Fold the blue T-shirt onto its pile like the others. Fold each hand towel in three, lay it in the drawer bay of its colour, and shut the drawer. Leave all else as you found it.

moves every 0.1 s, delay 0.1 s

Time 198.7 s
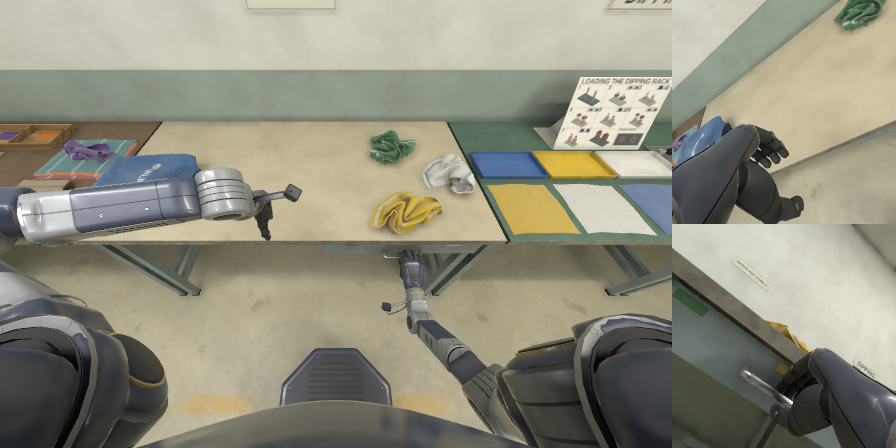C555 R560694349500553585499415553011t515533625i521559626m504559626r487562621l472562609e572630245 L455617334501600492518492402052t515487625i521419625m504420625r487419622l472418609e384552288 E500554

Rt500505500i500499500m500500499r500496500l500494500
Rt500501500i500498499m500498499r500495500l500493500
Rt501510496i500492497m500495498r500494500l500494500
Rt502520492i499486495m501491497r501497499
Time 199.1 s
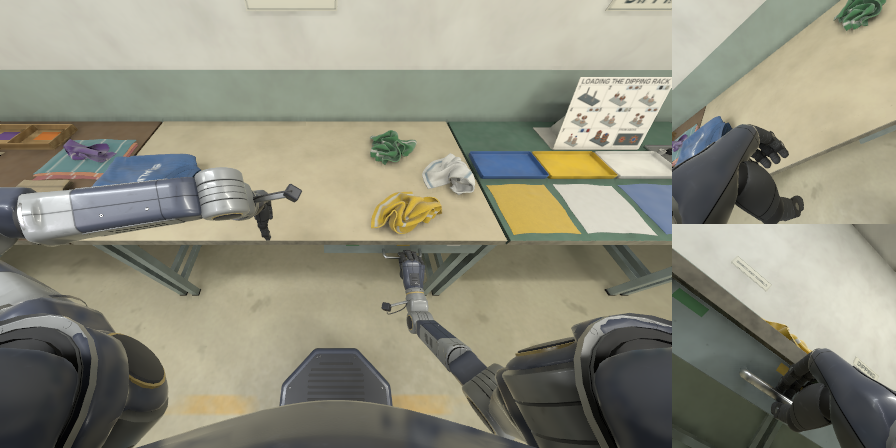C555 R560694349500553585499415553007t515536625i521557626m504558626r487558622l472554610e572630245 L455617334501600492518492402052t515487625i521419625m504420625r487419622l472418609e384552288 E500554

Rt503527487i499483493m501490495r501494498l501498499
Rt503527488i499485494m501492496
Rm500492496r500495498l501497499
Rl501498499
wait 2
R500499495
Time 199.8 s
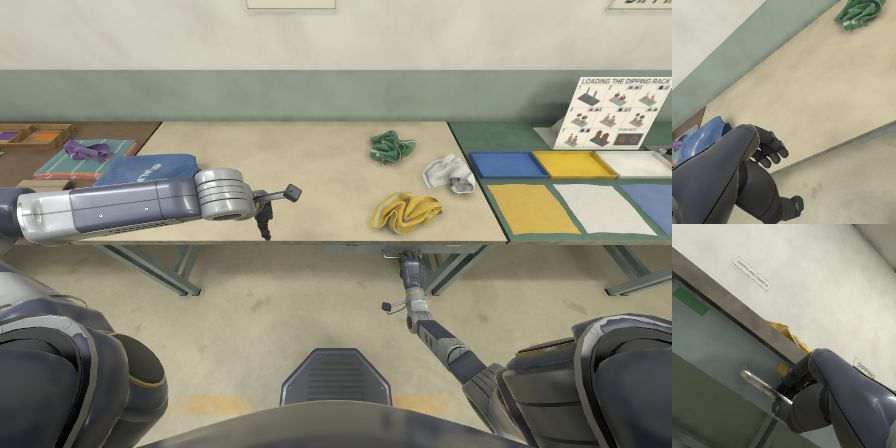C555 R560694349500553585499415553003t515537624i521555625m504555625r487557622l472553609e572630244 L455617334501600492518492402052t515487625i521419625m504420625r487419622l472418609e384552288 E500554

R500499490
R500499484
R500499478
R500500474
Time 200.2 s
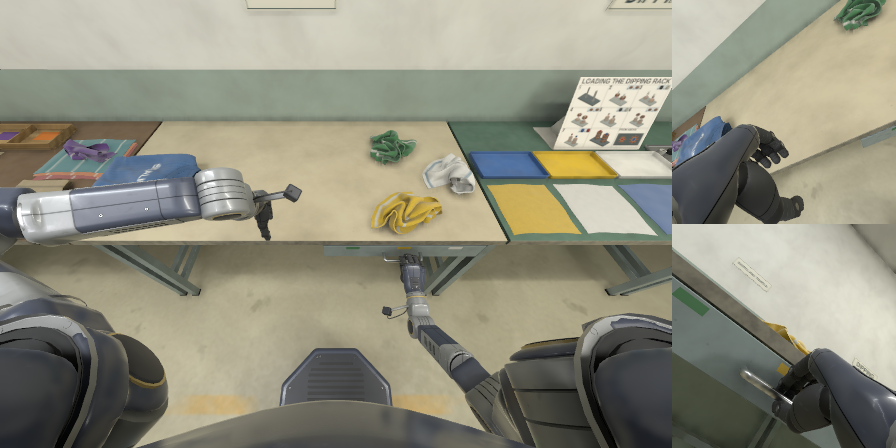C555 R560694344500554584499416554003t515537624i521555625m504555625r487557622l472553609e572630241 L455617334501600492518492402052t515487625i521419625m504420625r487419622l472418609e384552288 E500554

R500500474
R501500474
R501500474
R500500474
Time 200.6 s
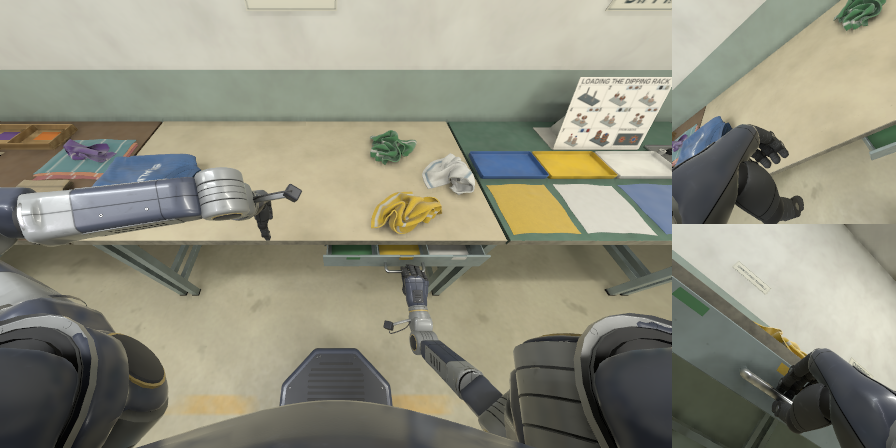C555 R560694334500553585499415553003t515537624i521555625m504555625r487557622l472553609e575629234 L455617334501600492518492402052t515487625i521419625m504420625r487419622l472418609e384552288 E500554

R500500475
R500500475
R500500474
R500500474
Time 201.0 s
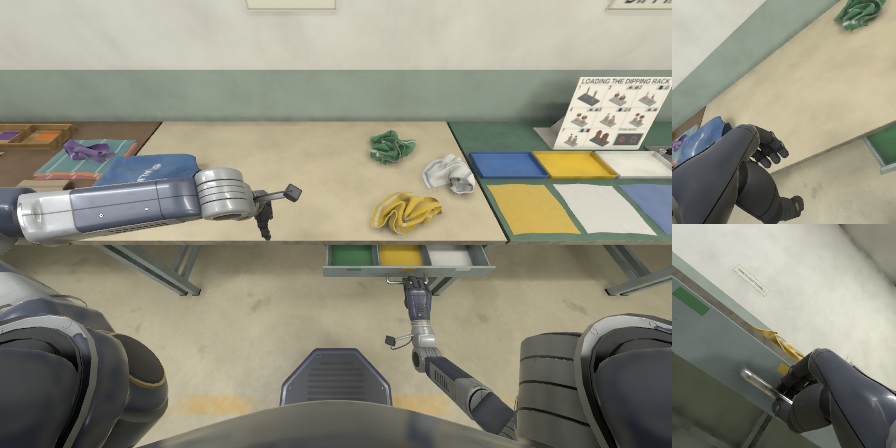C555 R560694323501553585499415553003t515537624i521555625m504555625r487557622l472553609e578626228 L455617334501600492518492402052t515487625i521419625m504420625r487419622l472418609e384552288 E500554

R501500475
R501500475
R500500475
R500500474
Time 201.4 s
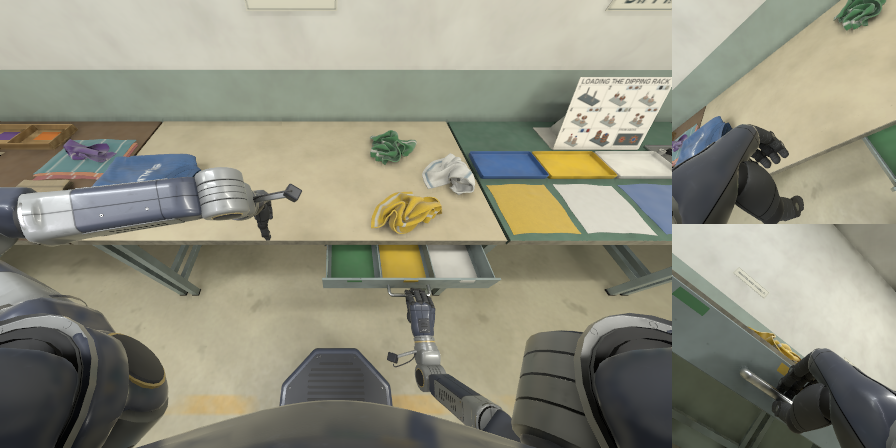C555 R560694312501553585499415553003t515537624i521555625m504555625r487557622l472553609e580624222 L455617334501600492518492402052t515487625i521419625m504420625r487419622l472418609e384552288 E500554

R500500474
R500500475
R500500475
R500500474
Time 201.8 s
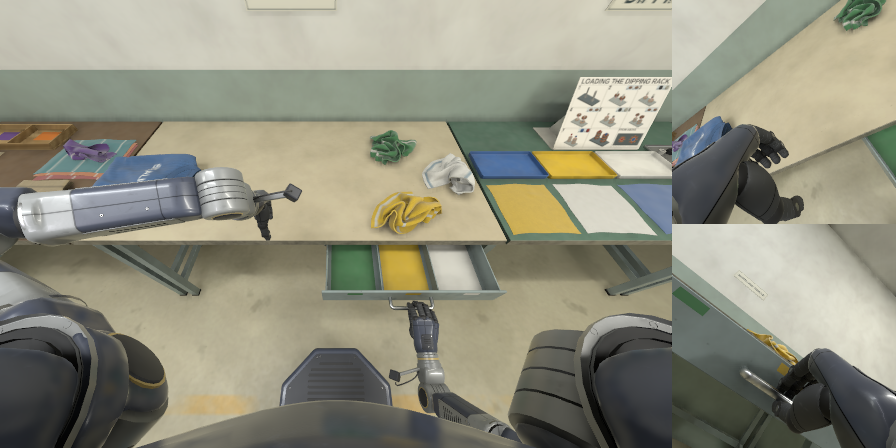C555 R560694301501553585499415553003t515537624i521555625m504555625r487557622l472553609e581621218 L455617334501600492518492402052t515487625i521419625m504420625r487419622l472418609e384552288 E500554

R500500474
R500500475
R500500475
R500500477
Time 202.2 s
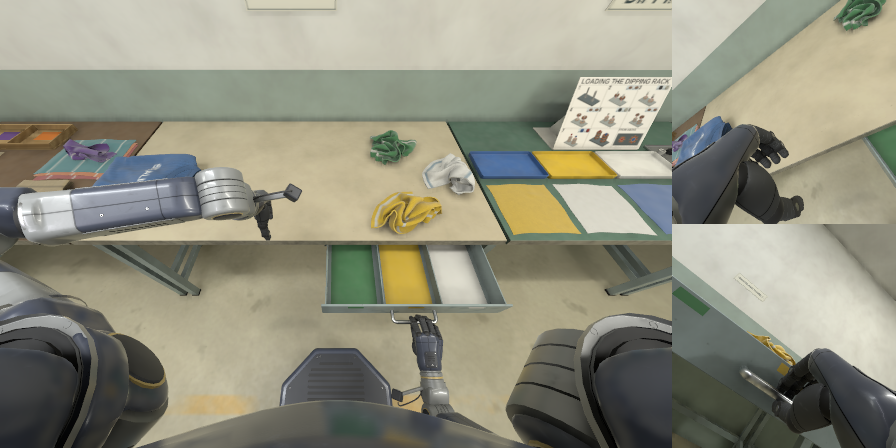C555 R560694291501553585499415553003t515538624i521555625m504555625r487557622l472553609e581619213 L455617334501600492518492402052t515487625i521419625m504420625r487419622l472418609e384552288 E500554

R500500482
R500500489
R500500495
hold
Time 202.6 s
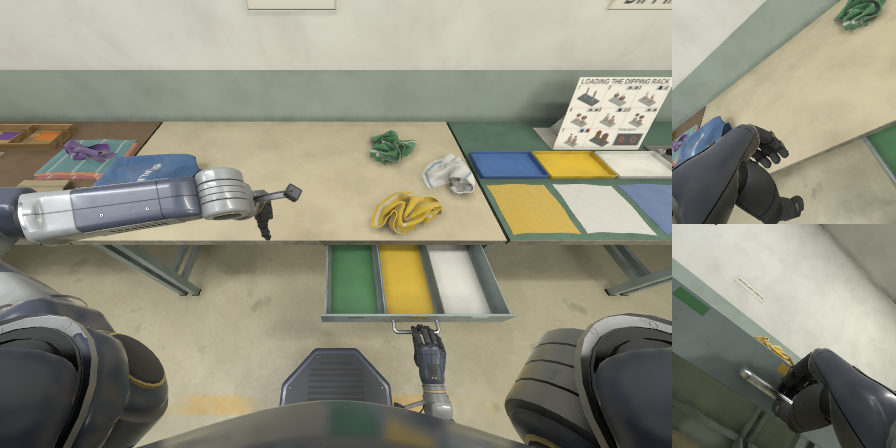C555 R560694284501553585499415553003t515538624i521555625m504555625r487557622l472553609e580618211 L455617334501600492518492402052t515487625i521419625m504420625r487419622l472418609e384552288 E500554

hold
R500500498
R500500495
R500500493
R500500493500500500500
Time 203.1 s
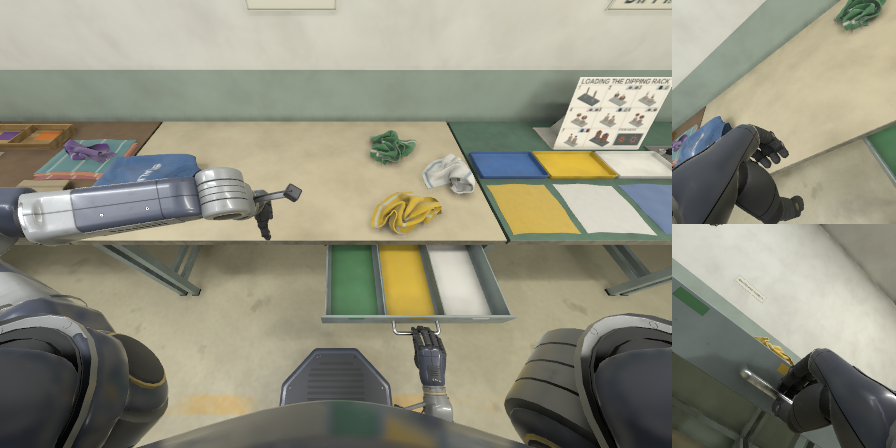C555 R560694283501553585499415553003t515538624i521555625m504555625r487557622l472553609e580618210 L455617334501600492518492402052t515487625i521419625m504420625r487419622l472418609e384552288 E500554

R500500493
R500500493
R501500493
R501500493
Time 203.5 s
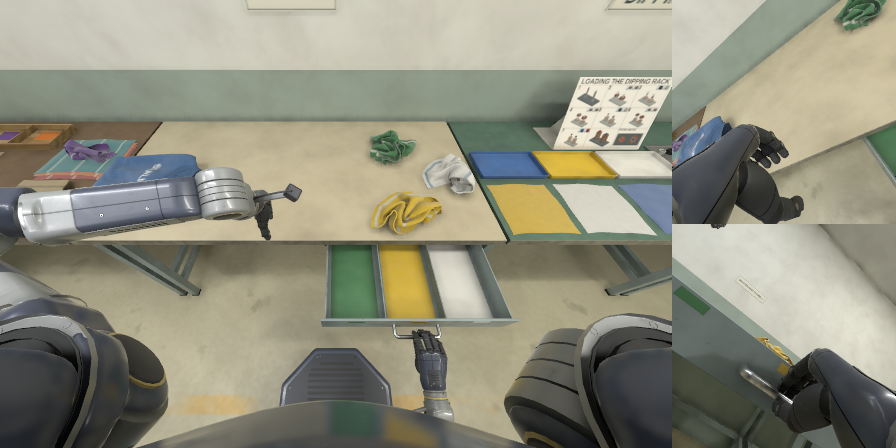C555 R560694281501553585498416553003t515538624i521555625m504555625r487557622l472553609e580618209 L455617334501600492518492402052t515487625i521419625m504420625r487419622l472418609e384552288 E500554

R500500493
R500500493
R501500493
R501500493
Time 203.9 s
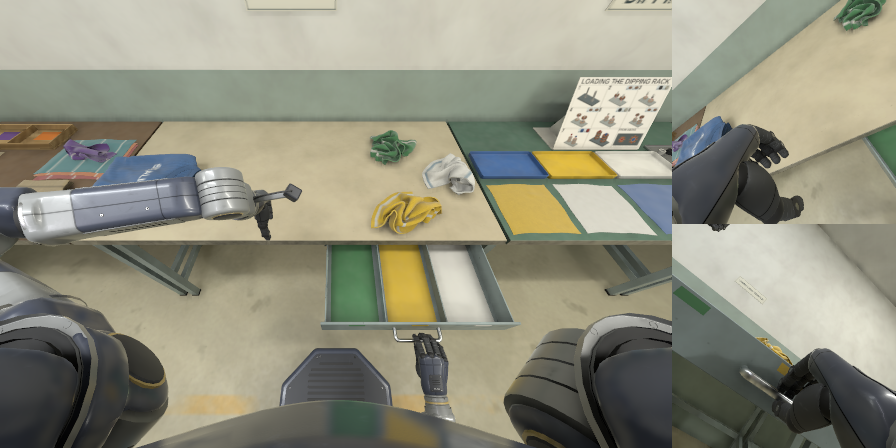C555 R560694278501553585498415553003t515538624i521555625m504555625r487557622l472553609e579617208 L455617334501600492518492402052t515487625i521419625m504420625r487419622l472418609e384552288 E500554

R500500493
R500500493
R501500493
R501500493
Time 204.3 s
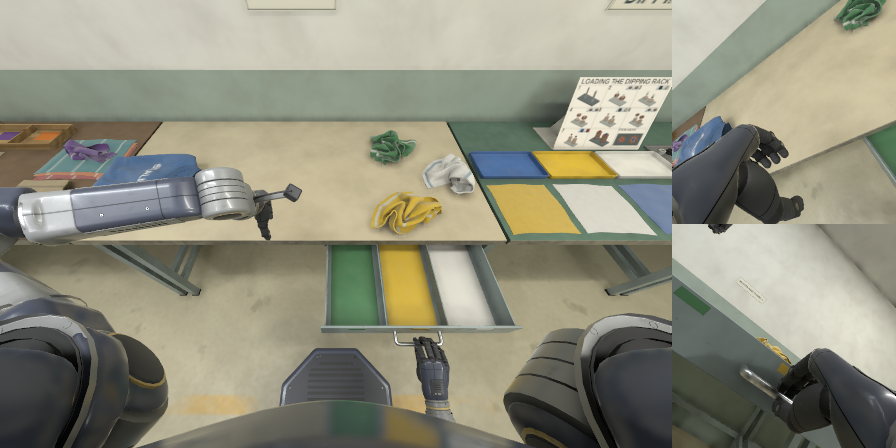C555 R560694276501553585498416553003t515538624i521555625m504555625r487557622l472553609e579617208 L455617334501600492518492402052t515487625i521419625m504420625r487419622l472418609e384552288 E500554

R500500493
R500500493
R501500493
R501500493
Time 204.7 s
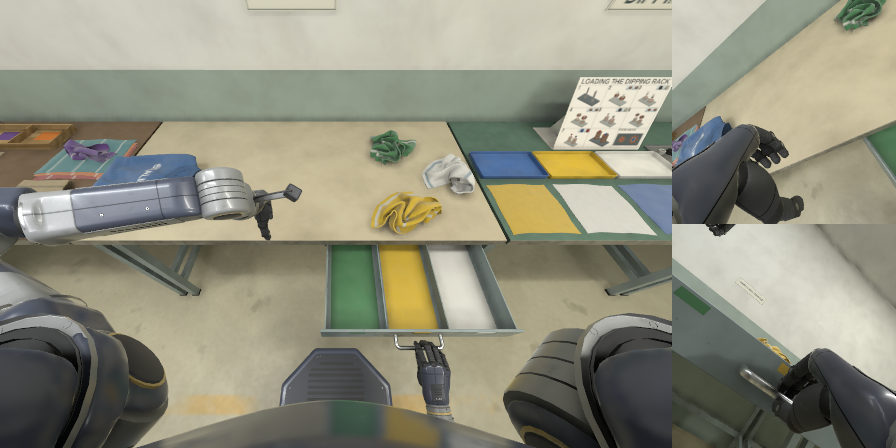C555 R560694273501553585498416553003t515538624i521555625m504555625r487557622l472553609e579617207 L455617334501600492518492402052t515487625i521419625m504420625r487419622l472418609e384552288 E500554

R501500493
R501500493
R501500493
R501501493
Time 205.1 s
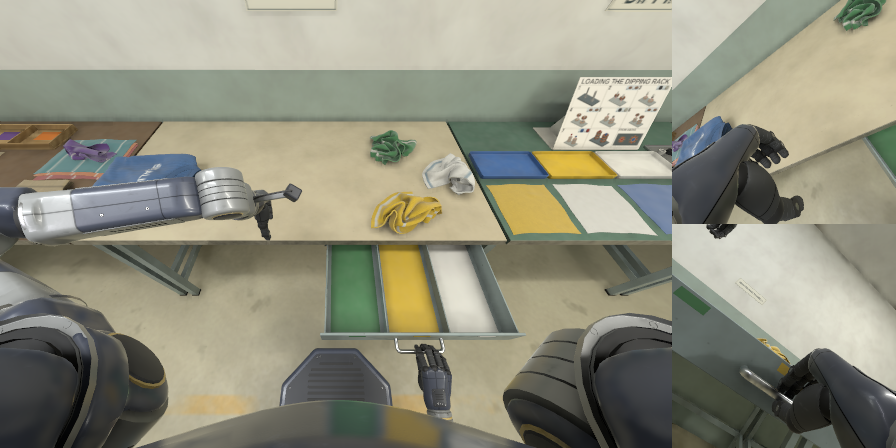C555 R560694271501553585498415553003t515538624i521555625m504555625r487557622l472553609e578616206 L455617334501600492518492402052t515487625i521419625m504420625r487419622l472418609e384552288 E500554

R501501493
R500500493
R501500493
R501501493
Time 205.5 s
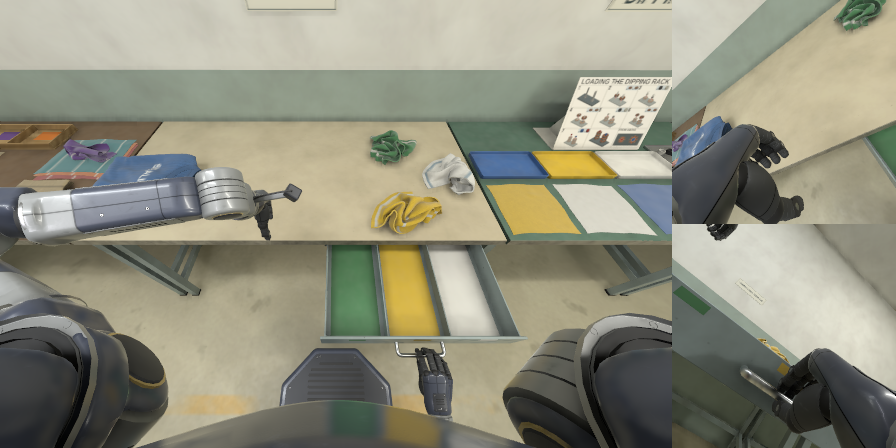C555 R560694268501553585498416553002t515538624i521555625m504555625r487557622l472553609e578616206 L455617334501600492518492402052t515487625i521419625m504420625r487419622l472418609e384552288 E500554

R501501493
R501500493
R501500492
R501501492
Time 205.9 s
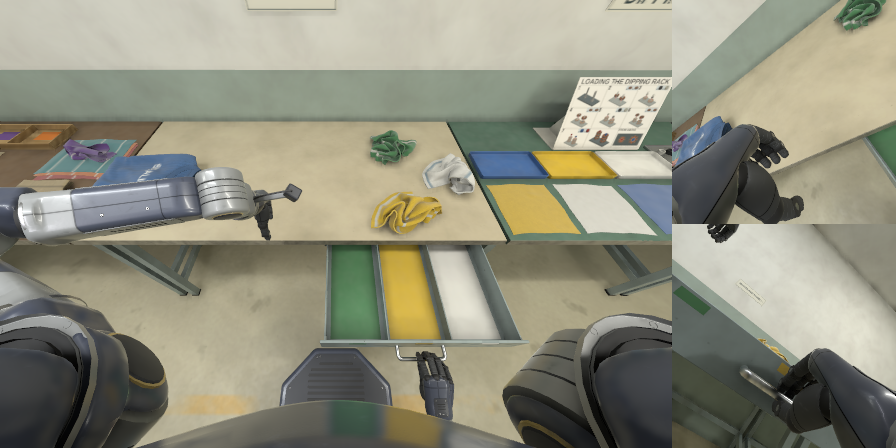C555 R560694266501553585498416553002t515538624i521555625m504555625r487557622l472553609e577616205 L455617334501600492518492402052t515487625i521419625m504420625r487419622l472418609e384552288 E500554

R501501493
R501501494
R501501493
R501501493
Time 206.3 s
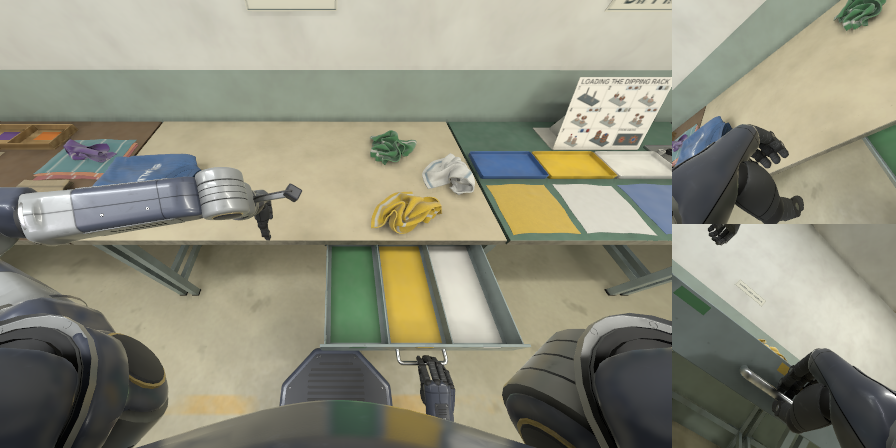C555 R560694264501553585498415553002t515538624i521555625m504555625r487557622l472553609e576616204 L455617334501600492518492402052t515487625i521419625m504420625r487419622l472418609e384552288 E500554

R501501493
R501501493
R501501492
R501501492
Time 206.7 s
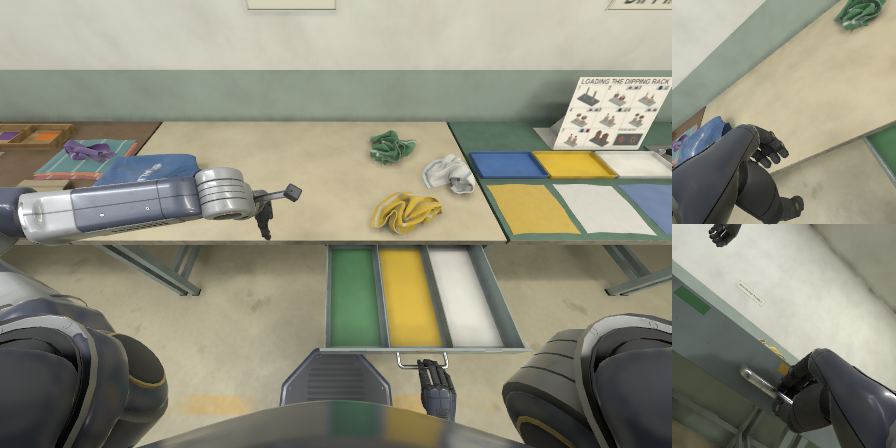C555 R560694261501553585498415553002t515538624i521555625m504555625r487557622l472553609e576616204 L455617334501600492518492402052t515487625i521419625m504420625r487419622l472418609e384552288 E500554

R501501493
R501501494500500501500
R501501493
R501501493
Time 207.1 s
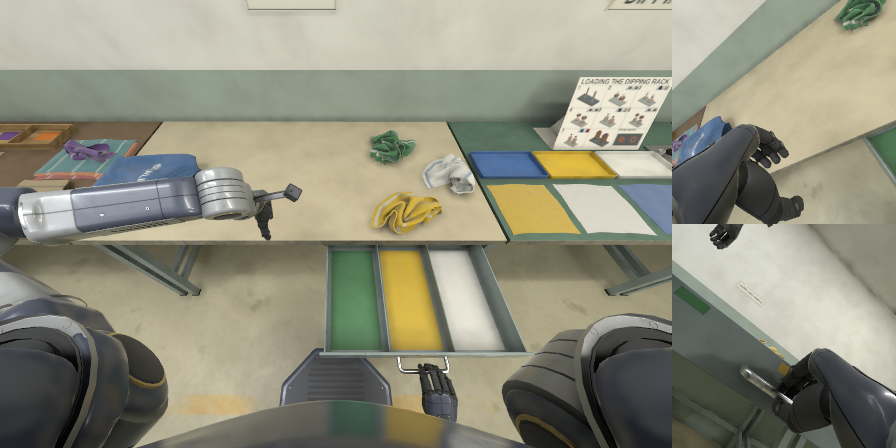C555 R560694258501553585498415553002t515538624i521555625m504555625r487557622l472553609e575616203 L455617334501600492518492402052t515487625i521419625m504420625r487419622l472418609e384552289 E500554

R501501493
R501501493
R501501493
R501501493
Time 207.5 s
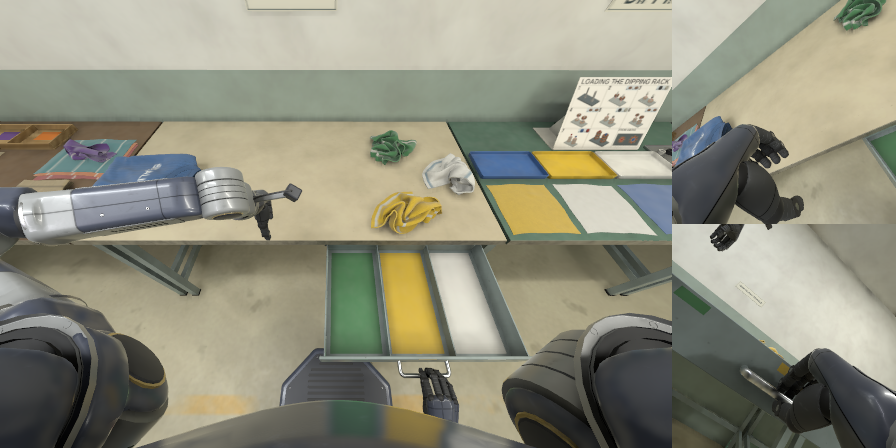C555 R560694256501553585498415553002t515538624i521555625m504555625r487557622l472553609e574616203 L455617334501600492518492402052t515487625i521419625m504420625r487419622l472418609e384552289 E500554

R501501493
R501501493
R501501493500500500500
R501501493
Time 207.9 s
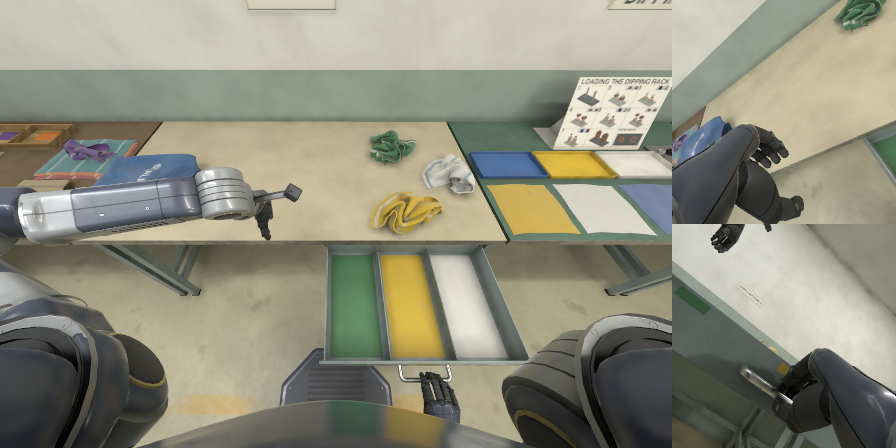C555 R560694253501553585498415553002t515538624i521555625m504555625r487557622l472553609e573616203 L455617334501600492518492402052t515487625i521419625m504420625r487419622l472418609e384552289 E500554

R501501494
R501501493
R501501493
R501501493
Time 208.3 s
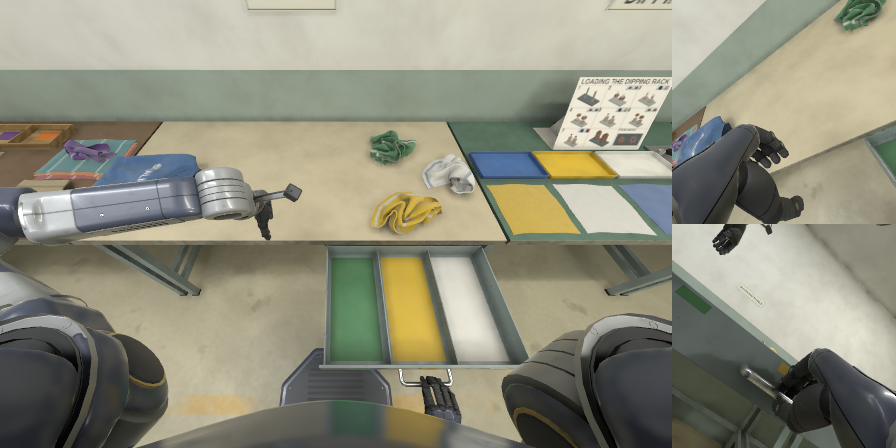C555 R560694251502553585497415553002t515538624i521555625m504555625r487557622l472553609e572616202 L455617334501600492518492402052t515487625i521419625m504420625r487419622l472418609e384552288 E500554

R501501494
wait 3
R500500499500500500500
hold
hold
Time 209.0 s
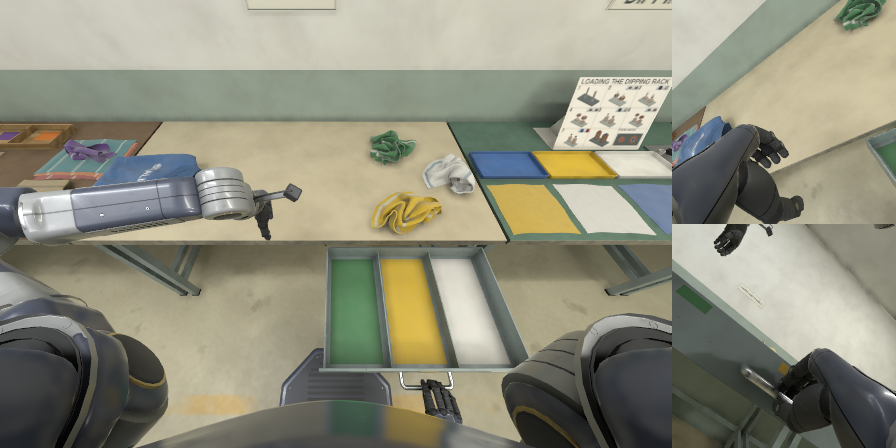C555 R560694249502553585496415553002t515538624i521555625m504555625r487557622l472553609e571616202 L455617334501600492518492402052t515487625i521419625m504420625r487419622l472418609e384552289 E500554

hold
R500500499500500500500
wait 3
Rt502518493i500489496m501494498r501497499l501499500
Rt500505498i500497499m500498499r500499500l501500500
Rt500499500i500501500m500501500r500501500l500501500
Rt500498500i499502500m500502500r500502500l500502500
Rt500497500i499503500m500503500r500503500
Rt500496500i500504500m500505500r500504500l500506500
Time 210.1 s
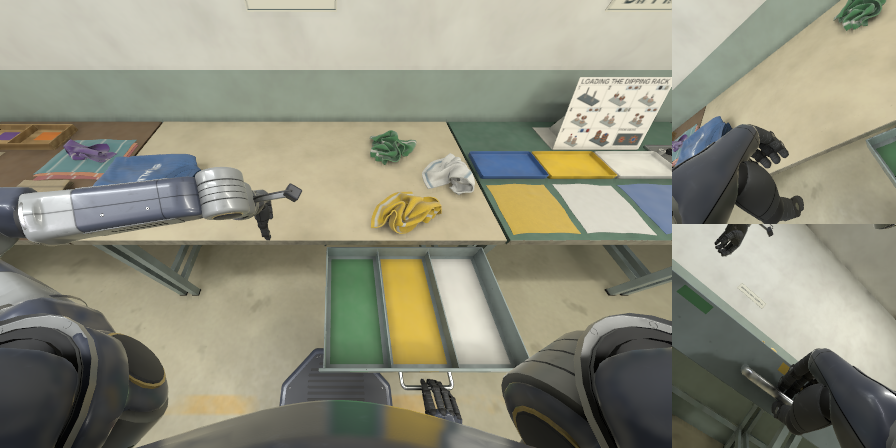C555 R560694249502553585496415553007t515536624i521558626m504558626r487559622l472554609e571616202 L455617334501600492518492402052t515487625i521419625m504420625r487419622l472418609e384552289 E500554

Rt500488500i500513499m500513499r500511499l499516500
Rt500482500i500518499m500515499r500517499l500522500
Rt500485501i500515500m500514500l500517500
Rl501511500
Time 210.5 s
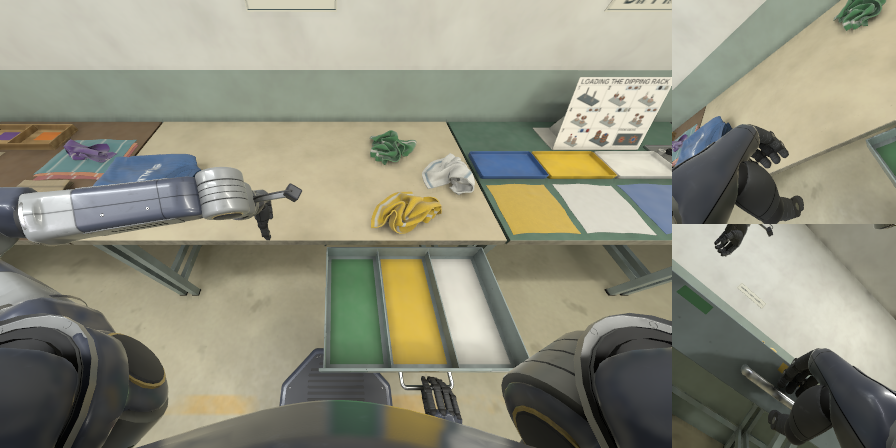C555 R560694249502553585496415553037t515521624i520573625m504572625r487574621l471573610e571616202 L455617334501600492518492402052t515487625i521419625m504420625r487419622l472418609e384552289 E500554

Rt500497500
hold
hold
Rr501500500
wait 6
R500500500500500501500
R500500500500500502500
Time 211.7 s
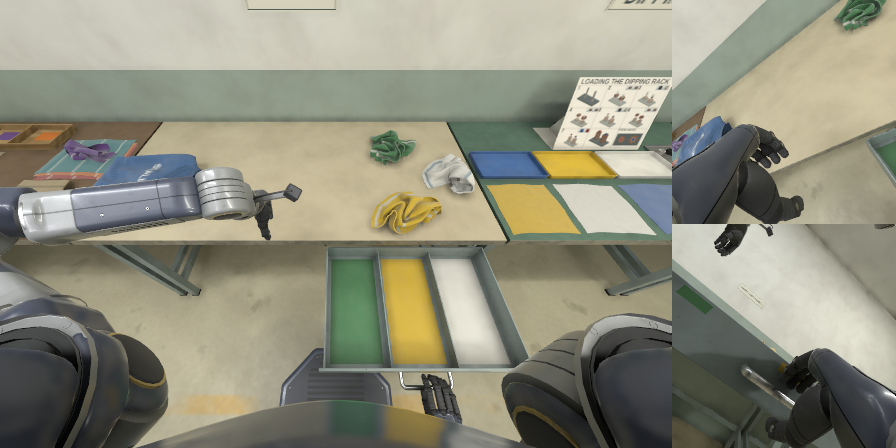C555 R560694249502553585497415553047t515516624i520578626m504577626r488578621l472581610e571616202 L455617334501600492518492402052t515487625i521419625m504420625r487419622l472418609e384552289 E500554

R500500499
hold
hold
R500500498
R501498492
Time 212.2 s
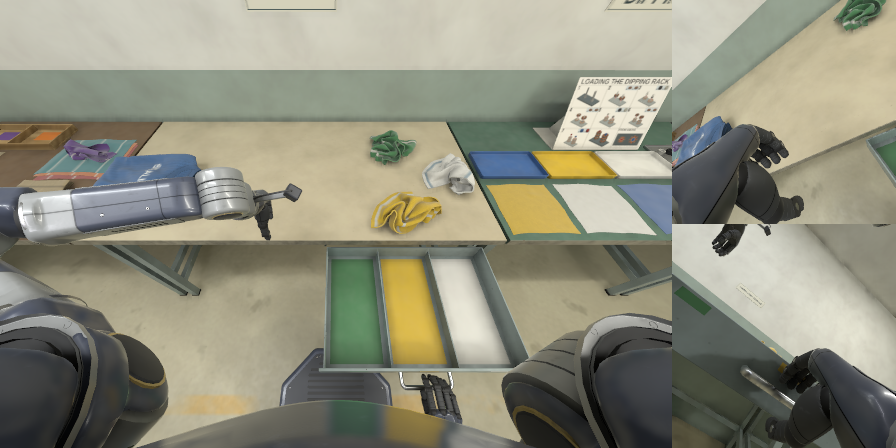C555 R560694249501553585498415553047t515516624i520578626m504577626r488578621l472581610e571616202 L455617334501600492518492402052t515487625i521419625m504420625r487419622l472418609e384552289 E500554

R501493484
R501482479500501499500
R500472480
R500464489499500500500
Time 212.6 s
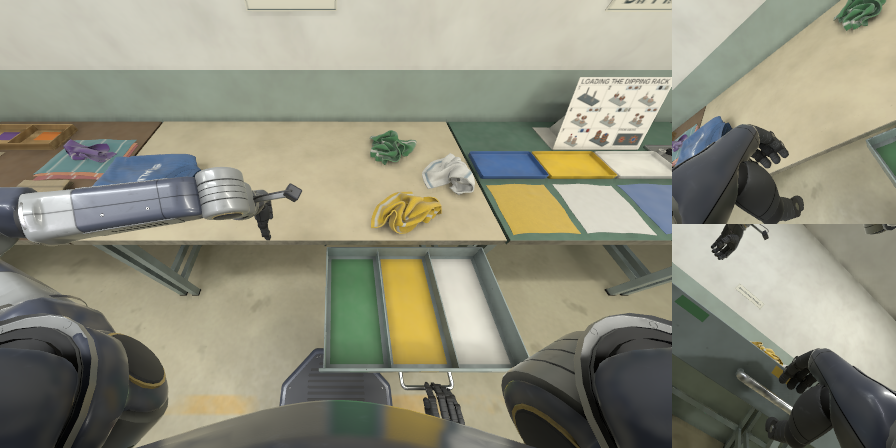C555 R560690243502553585498415553047t515516624i520578626m504577626r488578621l472581610e572613198 L455617334501600492518492402052t515487625i521419625m504420625r487419622l472418609e384552289 E500554

R501459499498499501500
R502458505498500502500e529458485
R501460508498500502500
R499465512497500501500e523466495
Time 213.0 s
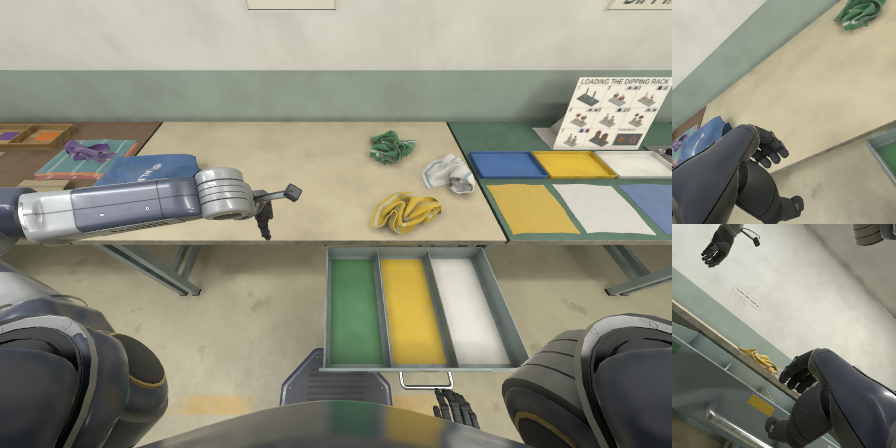C555 R560673242501556583499417556047t515516624i520578626m504577626r488578621l472581610e583595189 L455617334501600492518492402052t515487625i521419625m504420625r487419622l472418609e384552289 E500554

R498470518496500501500e536477513
R498475523495500501500e552491539
R498479530494500500500e552499552
R496483536494500500500e540501550
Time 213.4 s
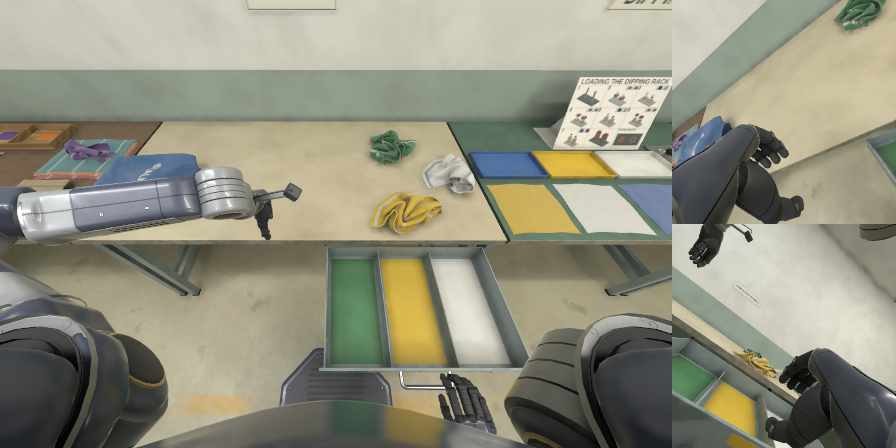C555 R560659250500562579500421562047t515516624i520578626m504577626r488578621l472581610e600584195 L455617334501600492518492402052t515487625i521419625m504420625r487419622l472418609e384552289 E500554

R494486539494500500500e527501542
R494489535495500500500e519501535
R495494527497500500500e513504529
R497497518499500500500e507505521
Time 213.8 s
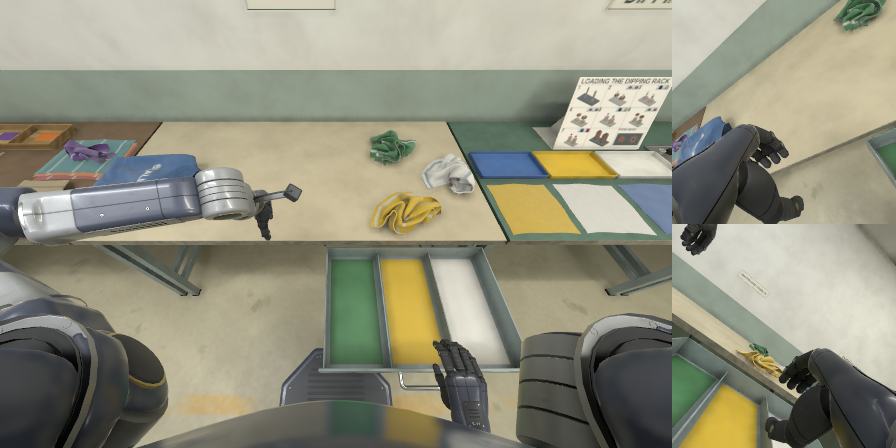C555 R558654265500570572500428570047t515516624i520578626m504577626r488578621l472581610e613584214 L454617334501600492518492402052t515487625i521419625m504420625r487419622l472418609e384552288 E500554

Re503502510
R500500501500500500500
hold
hold
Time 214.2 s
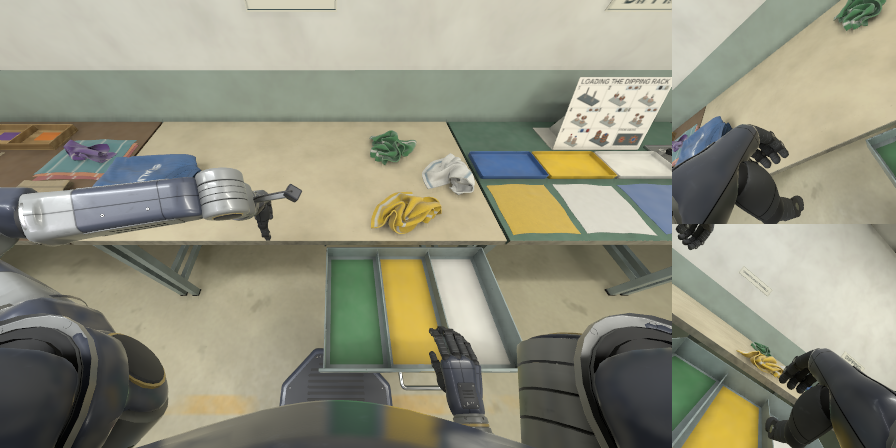C555 R557653270500571571500429571047t515516624i520578626m504577626r488578621l472581610e615586220 L454618334501600492518492402052t515487625i521419625m504420625r487419622l472418609e384553288 E500554

hold
R497500500
R492500501500499501500
R487501503500498502500e496505495
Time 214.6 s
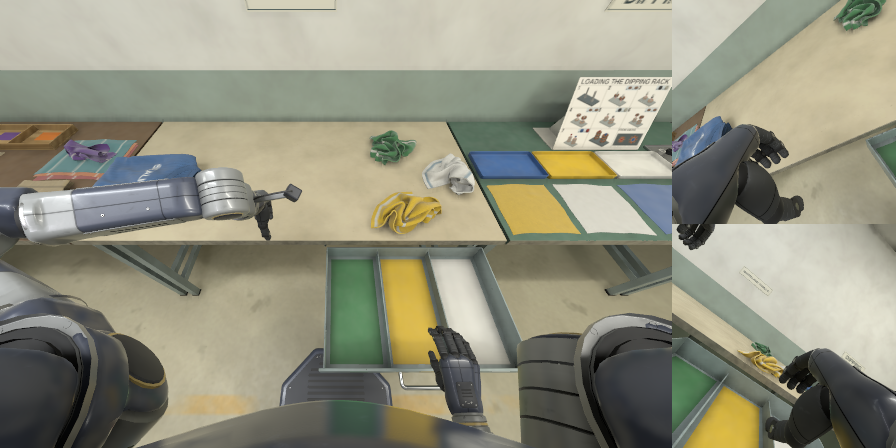C555 R556653271500571571500429571047t515516624i520578626m504577626r488578621l472581610e615586220 L454618334501600492518492402052t515487625i521419625m504420625r487419622l472418609e384553289 E500554

R481501505500497503500e494506491
R475501507500495503500e492509491
R471500509500494503500e491511491
R467499512501494504500e489513490
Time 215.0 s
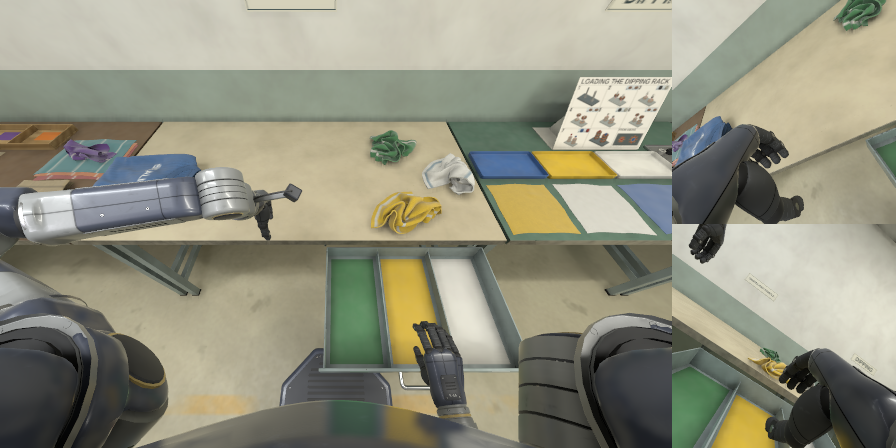C555 R546654274493571570498429571047t515516624i520578626m504577626r488578621l472581610e613589217 L455617334501600492518492402052t515487625i521419625m504420625r487419622l472418609e384552289 E500554

R462497515501493504500e486515489
R460495517502491503500e484516489
R459492520503490502500e482517489
R458489523504490502500e479518489
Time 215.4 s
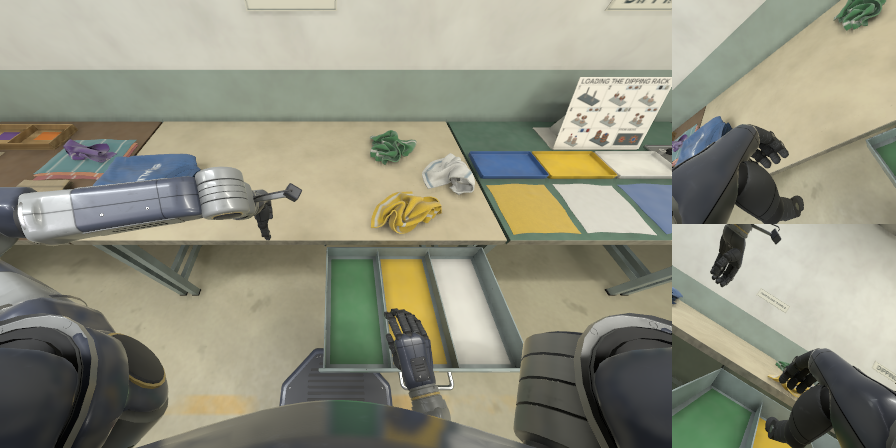C555 R529652281481569570494428569047t515516624i520578626m504577626r488578621l472581610e606596212 L455617334501600492518492402052t515487625i521419625m504420625r487419622l472418609e384552289 E500554

R458486525505490500500e476520490
R460484528506489498500e474521491
R463482531507489496500e473521493
R468481533508489493500e471521495
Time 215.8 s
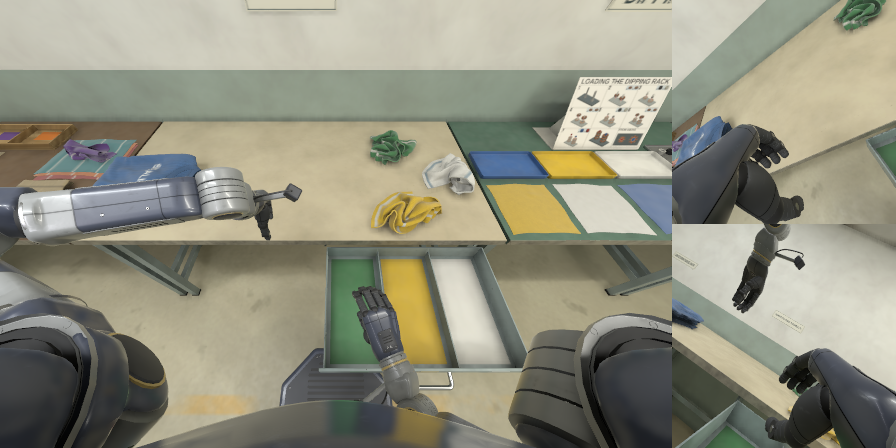C555 R511646294471563572482423561047t515516624i520578626m504577626r488578621l472581610e596605207 L455617334501600492518492402052t515487625i521419625m504420625r487419622l472418609e384552289 E500554

R474481535509490490500e470521498
R481481537509491488500e469521501
R488482538508493486500e468521504
R496484538506494484500e469520507
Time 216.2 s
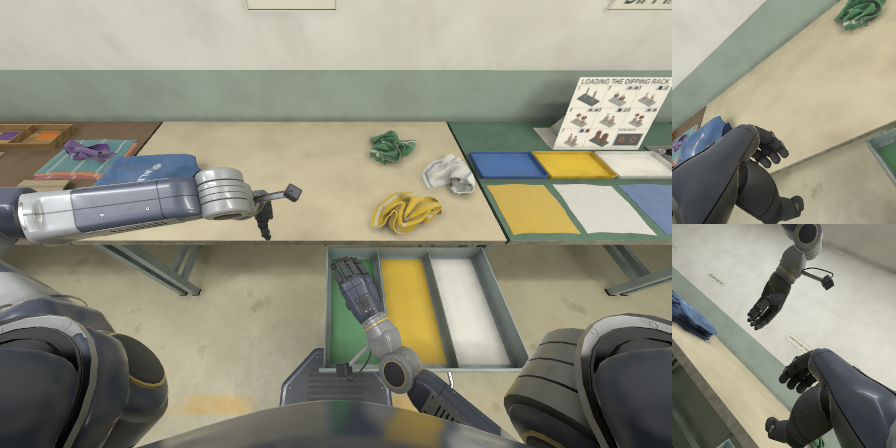C555 R500638311471559576461421547047t515516624i520578626m504577626r488578621l472581610e582614206 L455617334501600492518492402052t515487625i521419625m504420625r487419622l472418609e384552289 E500554

R502486535504495484500e471518510
R507489530500496486500e475515512
R510492522495496490500e479513512
R513496513489498494500e482510511
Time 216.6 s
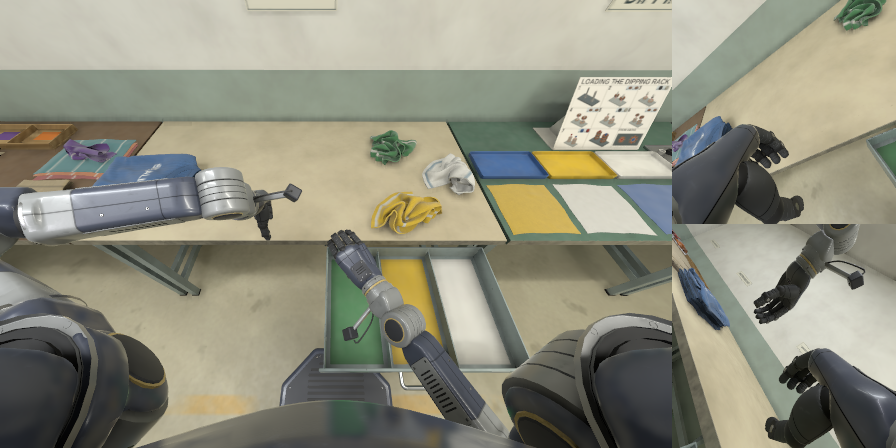C555 R502633325480563575441431542047t515516624i520578626m504577626r488578621l472581610e569622210 L455617334501600492518492402052t515487625i521419625m504420625r487419622l472418609e384552288 E500554

R513498505485500496500e485508510
R517500501483503498500e487507509
R522501499482506499500e488506509
R526502497481508499500e489506510
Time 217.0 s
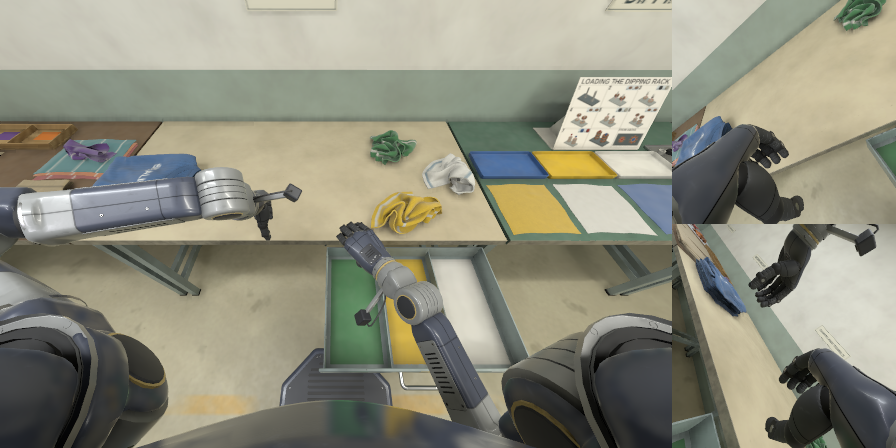C555 R509633327484579559439445557047t515516624i520578626m504577626r488578621l472581610e562626214 L455617334501600492518492402052t515487625i521419625m504420625r487419622l472418609e384552288 E500554

R529502495481511499500e490506510
R532502493482514499500e491505510
R533501491483516499500
R533500489484517500500
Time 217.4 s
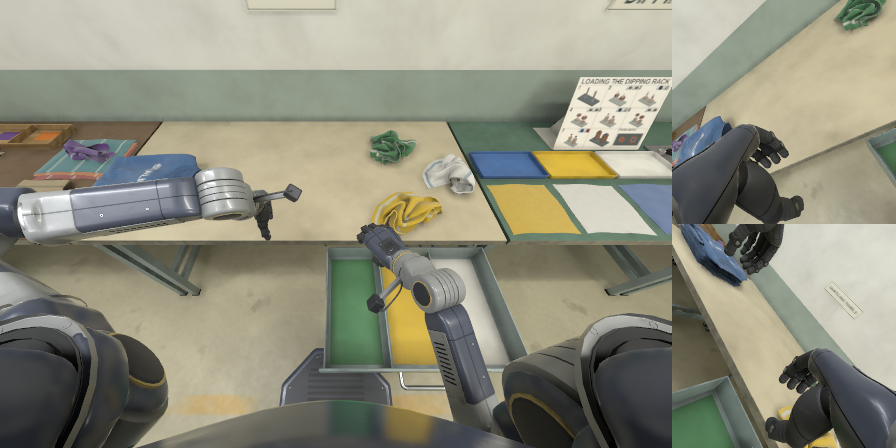C555 R522634324494593536451465580047t515516624i520578626m504577626r488578621l472581610e558628218 L455617334501600492518492402052t515487625i521419625m504420625r487419622l472418609e384552288 E500554

R532499488486518500500
R530498487487518500500
R528497487488518501500
R525497487490517501500
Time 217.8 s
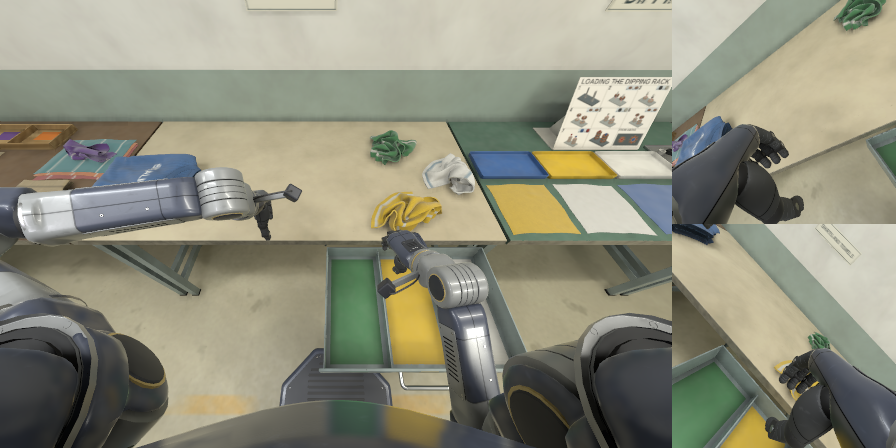C555 R536634319500599517476484596047t515516624i520578626m504577626r488578621l472581610e555630221 L455617334501600492518492402052t515487625i521419625m504420625r487419622l472418609e384552288 E500554

R521498487492515501500
R518498488493513501500
R515497489494512500500
R512498491495510500500
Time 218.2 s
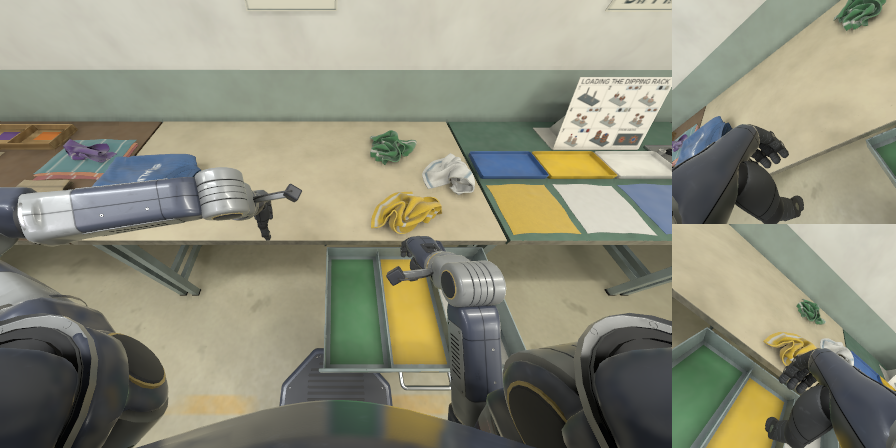C555 R545633313500600505499495600047t515516624i520578626m504577626r488578621l472581610e553631224 L455617334501600492518492402052t515487625i521419625m504420625r487419622l472418609e384552288 E500554

R508498493497507501500
R505498495498504500500
R503499497
R501500499500500500500
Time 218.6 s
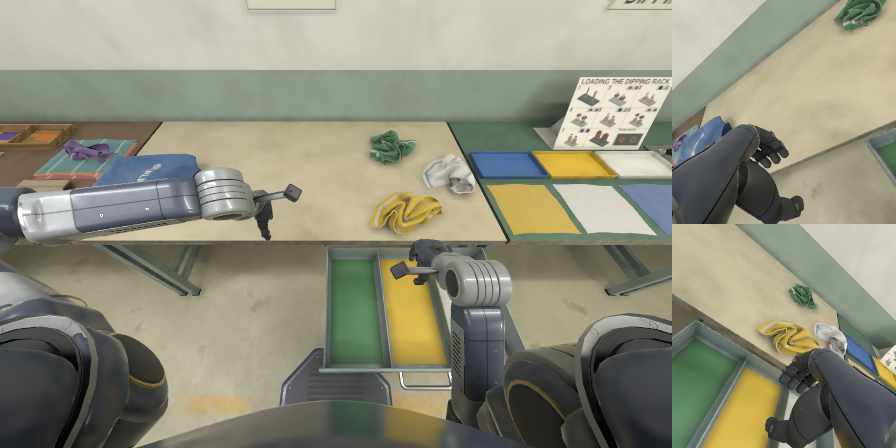C555 R548632310500600500509500600047t515516624i520578626m504577626r488578621l472581610e552631226 L455617334501600492518492402052t515487625i521419625m504420625r487419622l472418609e384552288 E500554

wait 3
L501499499
L504498500501502500500
L509496501501504499500e500509502
Re501501501 L514494502502507498500e501517503
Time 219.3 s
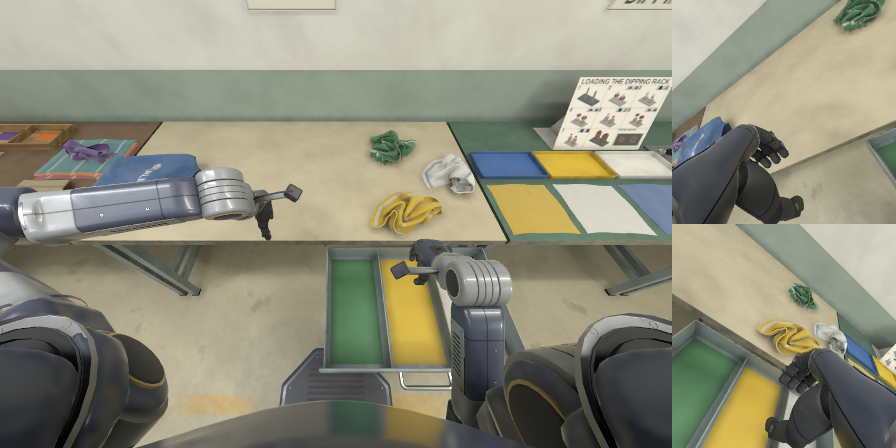C555 R548632310500600500509500600047t515516624i520578626m504577626r488578621l472581610e552631226 L455617334501600492517492402052t515487625i521419625m504420625r487419622l472418609e384552289 E500554

L519491503503509498500e503520506
L522488504504511497500e506524506
Re500500500 L524486504505513496500e506530505
L526484505506514496500e508534505
